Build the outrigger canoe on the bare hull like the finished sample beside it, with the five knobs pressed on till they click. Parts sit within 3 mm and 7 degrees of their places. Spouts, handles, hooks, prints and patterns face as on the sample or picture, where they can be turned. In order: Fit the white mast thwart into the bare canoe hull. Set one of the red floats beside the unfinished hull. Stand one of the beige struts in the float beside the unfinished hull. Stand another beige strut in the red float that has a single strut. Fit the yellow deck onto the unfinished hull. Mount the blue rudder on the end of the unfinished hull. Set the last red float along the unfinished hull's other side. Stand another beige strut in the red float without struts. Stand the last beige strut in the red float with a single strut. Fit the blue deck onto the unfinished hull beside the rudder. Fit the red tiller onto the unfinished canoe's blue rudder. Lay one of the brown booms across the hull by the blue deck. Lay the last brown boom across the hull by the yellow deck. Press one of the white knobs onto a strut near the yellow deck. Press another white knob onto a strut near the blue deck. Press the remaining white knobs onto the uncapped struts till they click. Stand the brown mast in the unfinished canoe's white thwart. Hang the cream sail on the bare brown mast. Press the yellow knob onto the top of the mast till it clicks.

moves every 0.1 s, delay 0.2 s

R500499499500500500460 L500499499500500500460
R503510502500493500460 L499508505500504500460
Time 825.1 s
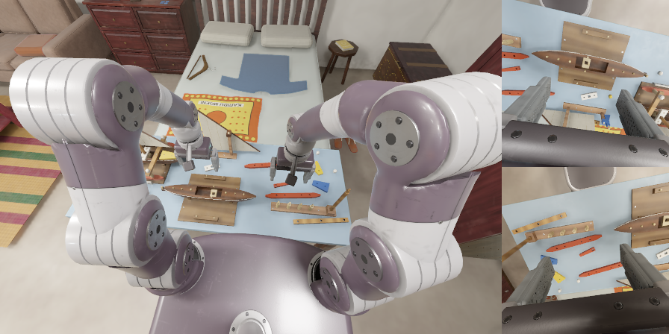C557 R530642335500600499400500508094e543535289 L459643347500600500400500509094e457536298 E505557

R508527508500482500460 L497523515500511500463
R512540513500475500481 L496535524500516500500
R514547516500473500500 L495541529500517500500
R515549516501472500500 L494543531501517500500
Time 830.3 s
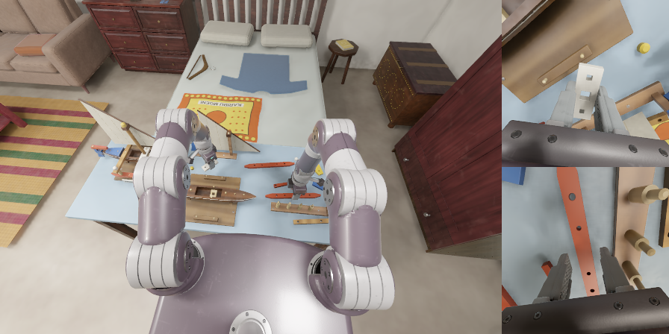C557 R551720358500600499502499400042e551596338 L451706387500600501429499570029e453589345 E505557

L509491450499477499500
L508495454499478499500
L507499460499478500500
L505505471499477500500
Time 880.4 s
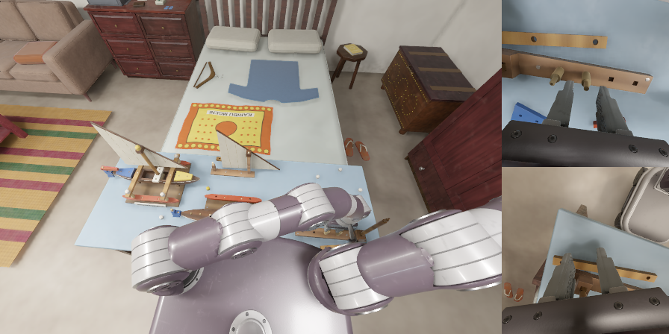C557 R620705285500600500410500456033e611578282 L582707313500600500400500509034e530605297 E505557

hold
L499504500
L498511500
L498518500
L498523499
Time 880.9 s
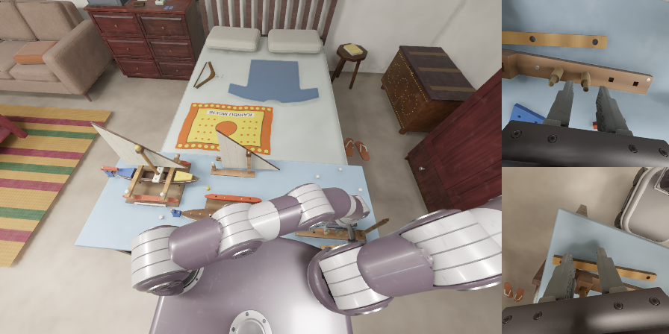C557 R620705285500600500410500456033e611578282 L581709313500600500400500509034e530606297 E505557

L499522499501499499500
L499516500
L499510500
L500505500
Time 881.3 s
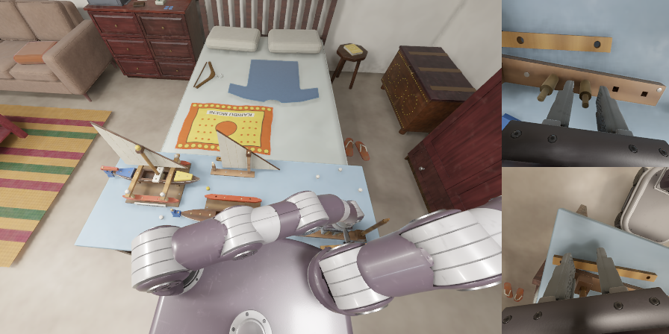C557 R620705285500600500410500456033e611578282 L581719313500600500400500508034e530617297 E505557

L499502499
L499500499
hold
hold
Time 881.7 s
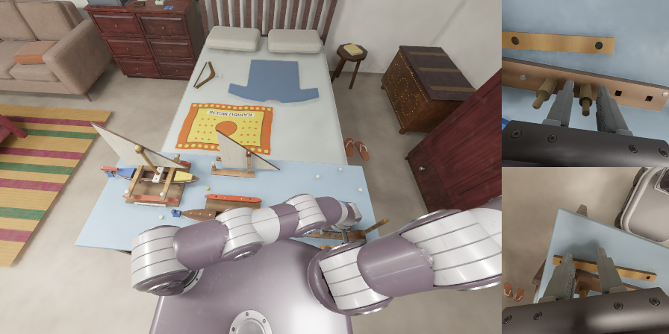C557 R620705285500600500410500456033e612578282 L581721313501600500400500508034e530619297 E505557

L499499500500500500466
hold
hold
hold
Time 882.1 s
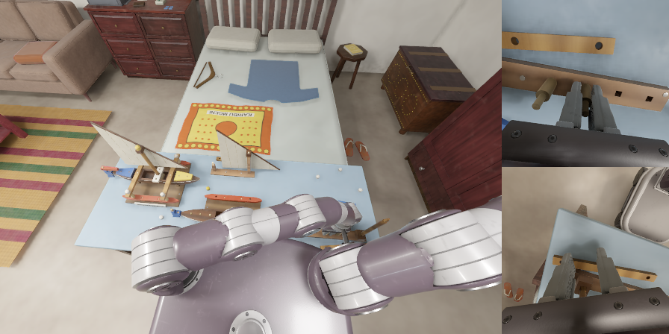C557 R620705285500600500410500456033e612578282 L581721313500600500400500508015e530619297 E505557

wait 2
L498489499
L496480501
L488477506
R496499500 L478480511
R481498505 L469482516
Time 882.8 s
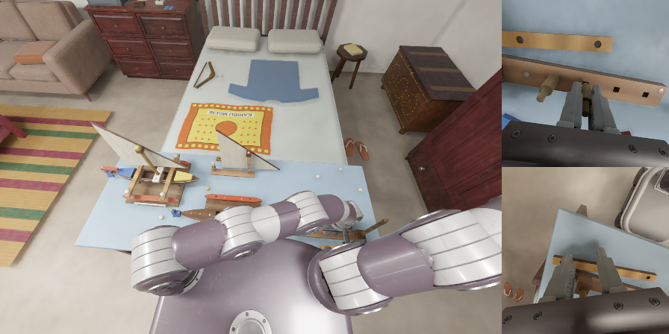C557 R620705285500600500410500456033e611578282 L580716314501600501400501508015e530610298 E505557

R466497510 L461486521
R456495516 L457488523
R453495522 L458490522
R459496530 L463492520
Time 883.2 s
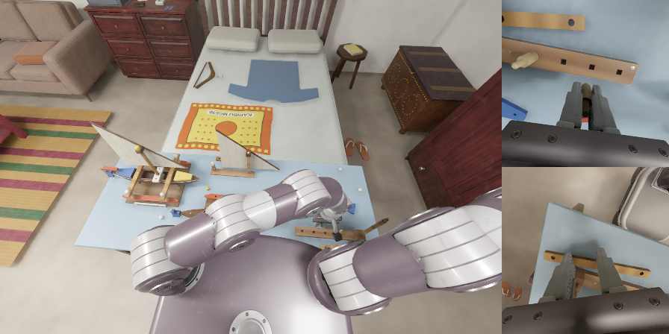C557 R610704288500600500410500456033e598578286 L566709322501600500400501508015e525595306 E505557

R468498537 L468494517
R479501539 L476495513
R487504537 L483496509
R492509526 L490498505
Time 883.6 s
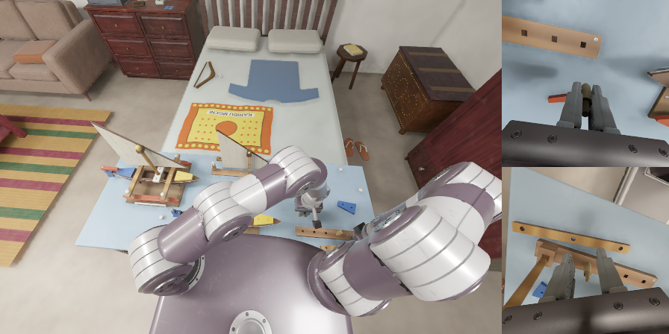C557 R597703300500600499410500456033e588577293 L553706329501600500400501508015e521589311 E505557

R494512514
R496508505
R498502501
R498500499500500500500
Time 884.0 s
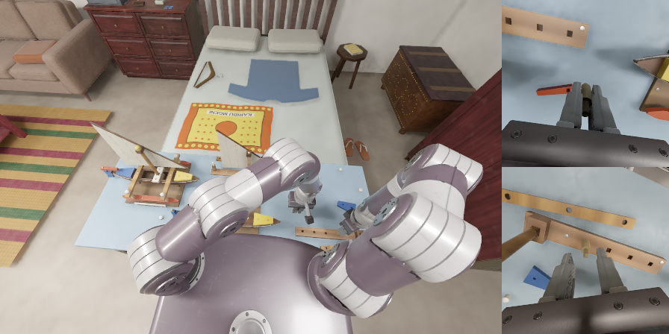C557 R593707312500600499410499456033e585581304 L548705332500600501400500508015e518588313 E505557

R499499499 L499499499
hold
R499500499
R499507499
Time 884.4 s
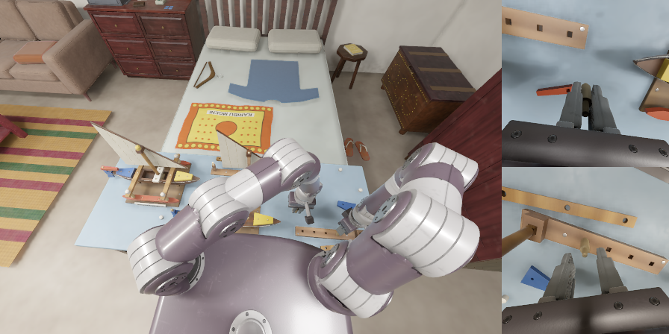C557 R593707312500600499410499456033e586581305 L548705332500600501400500508015e518588313 E505557

R500514499
R500521499500501500500
R499524499
R499519499
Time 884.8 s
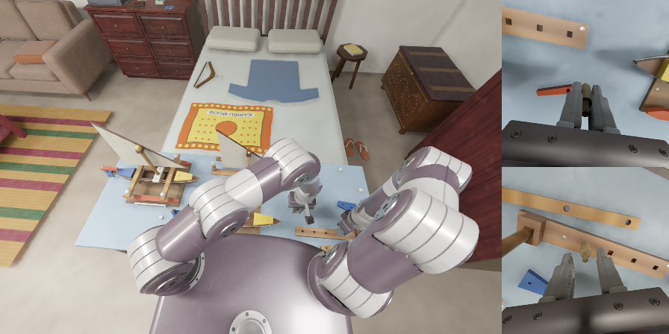C557 R593712312499600499410499457033e587584306 L548705332500600501400500508015e518588313 E505557

R499512500
R499507499
R499503499
hold
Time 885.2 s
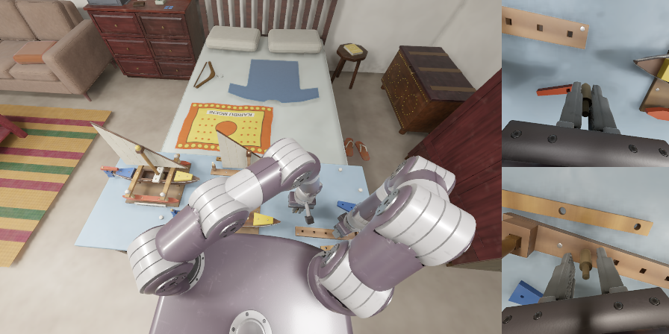C557 R593720312499600499410499457033e587594306 L548705332500600501400500508015e518588313 E505557

hold
hold
R499499499500500500467
hold
hold
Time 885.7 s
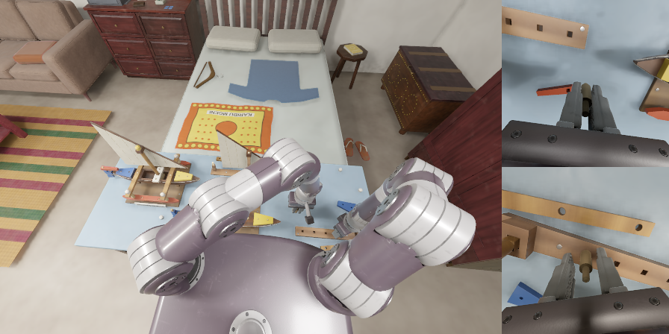C557 R593721312499600499410499457018e587594306 L548705332500600501400500508015e518588313 E505557

hold
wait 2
R499490499 L484499503
R496480500500501500500 L468499507
R484478505500503500500 L456498509
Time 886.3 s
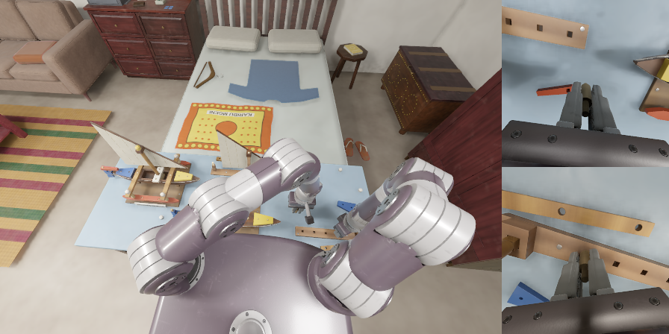C557 R593720312499600499410499457014e587594306 L548705332500600501400500508015e518588313 E505557

R471481511500506500500 L449498511
R460486515500507500500 L447499512
R453491517500506500500 L447499512
R451494518500506500500 L448499513
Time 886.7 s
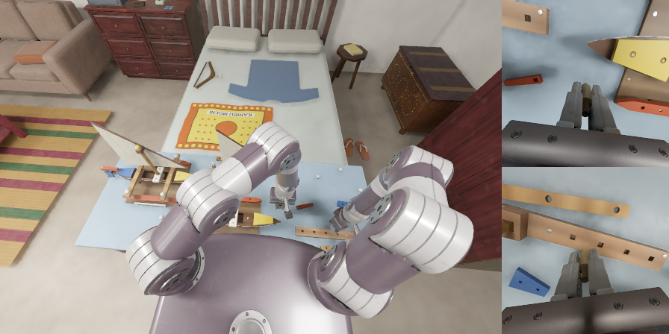C557 R585712316500600499407499463014e581586308 L528705337501600501400501508015e510583320 E505557

R451495519500507500500 L448499512
R450495520500507501500e452500492 L447499512e468495525
R449495521500507501500e454502485 L446499512e465496525
R450494521500507500500e458501492 L447499512e461499521
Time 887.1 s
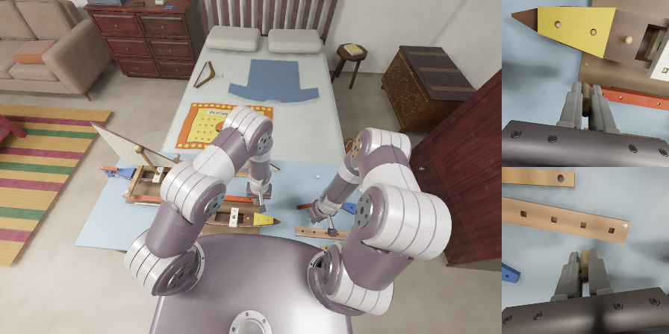C557 R564710323500600499404500473014e564583317 L506705343501600501400501508015e497580329 E505557

R450495521500506500500e462501500 L448499512e458499518
R449496520500506501500 L448499514
R449496520500507501500 L449500515
R449496519500507501500 L453502514
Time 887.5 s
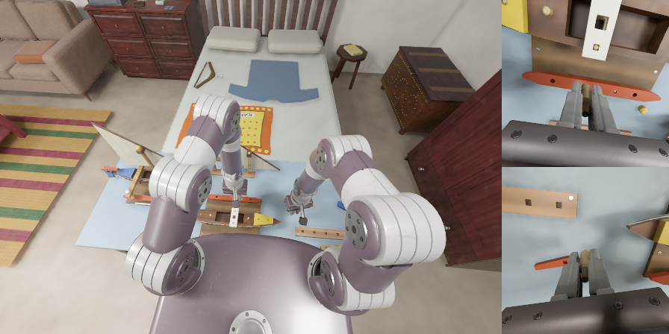C557 R543708333501600499402501482014e546584315 L482706348501600501400501508015e481579339 E505557

R450496519500507501500 L460505512
R450497519501507501500 L472508509
R451498519501507501500 L483510506
R455500517500506501500 L492506504500500501500
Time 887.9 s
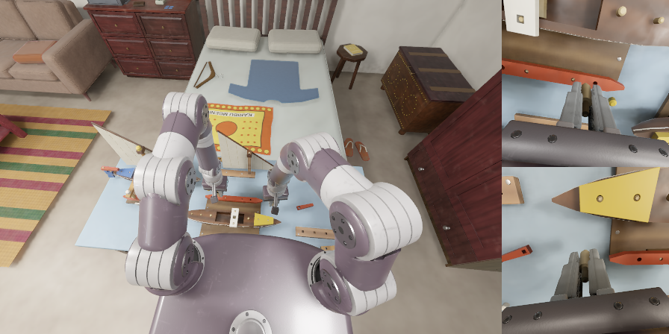C557 R521707341501600499400501493014e532585316 L464708353501600501400501508015e463581343 E505557

R461503515500506501500
R472508510500507501500
R483510506500507501500
R493507502
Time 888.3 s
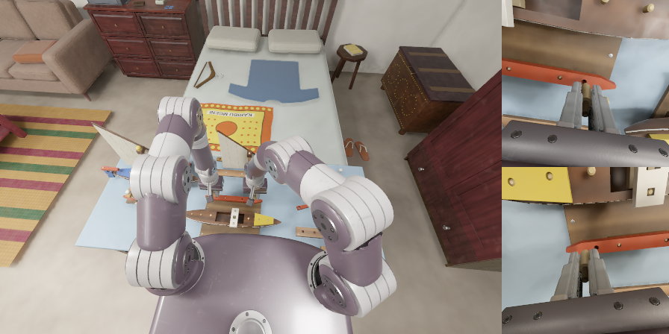C557 R502709349501600499400501505014e519592318 L460711354500600501400500508015e459584344 E505557

L501499499
hold
R501499499
hold
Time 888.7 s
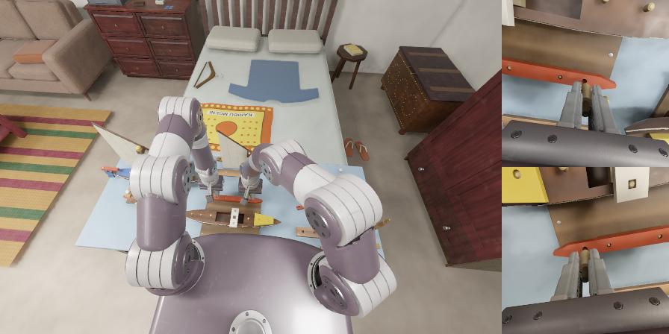C557 R500710350500600499400501508014e518594318 L460710354500600501400500508015e459584344 E505557

hold
L501500499
R502499499 L502500498
hold
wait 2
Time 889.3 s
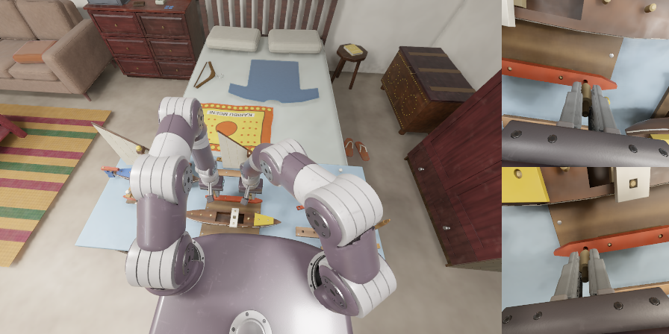C557 R500710350501600499400501508014e518594318 L461711354500600501400500508015e460584344 E505557

R500503499 L500503499
R500507499 L500506498
R500507500 L501506498
R500505500 L501505500
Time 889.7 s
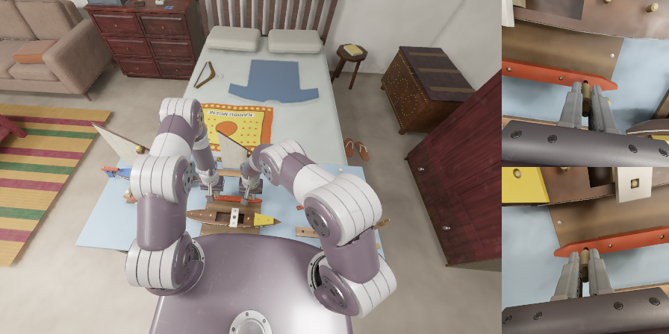C557 R500712350501600499400501508014e518594319 L460712354500600500400500508015e460585344 E505557

R501507498 L500507499
R501510498 L500509498
R501512499 L501510499
R501512499 L501511499
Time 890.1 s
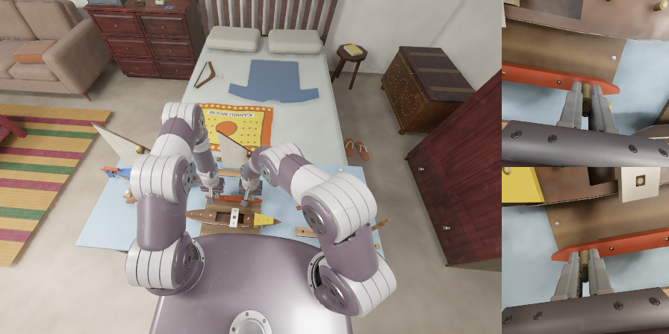C557 R500715350500600499400501508014e517598320 L460716354500600501400500508015e459589344 E505557

R501511499 L501509499
hold
hold
R501506499 L500505499
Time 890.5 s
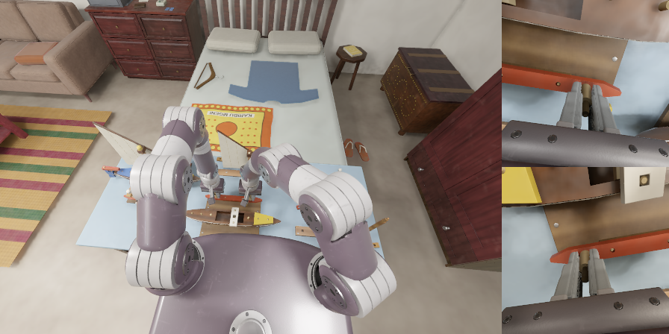C557 R499716352501600499400501508014e517600322 L460717356500600502400500508015e459591345 E505557

R501501499500500500513 L500501499499500500513
R501500499 L500500499
hold
hold
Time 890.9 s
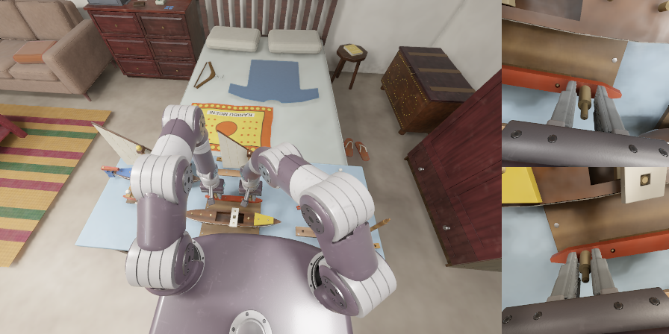C557 R500716350501600499400501508027e517599320 L460717354500600500400500508028e459590344 E505557

R501496498 L501495498
R501486499 L501486499
R501475499 L500475500500501500500
R502468499500501500500 L498469499500507500500
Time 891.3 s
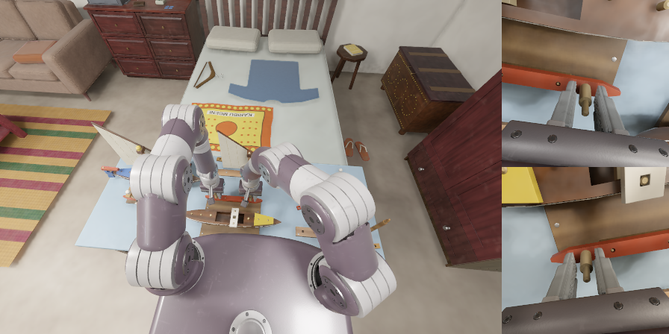C557 R500715350501600499400501508027e517598320 L460715354500600500400500508028e460589344 E505557

R505465498500502500500 L493468496500513500500
R517464498500503500500 L478470493500517500500
R531467498500504500540 L464474489500520500507
R543481497499504500540 L456481487499522500500
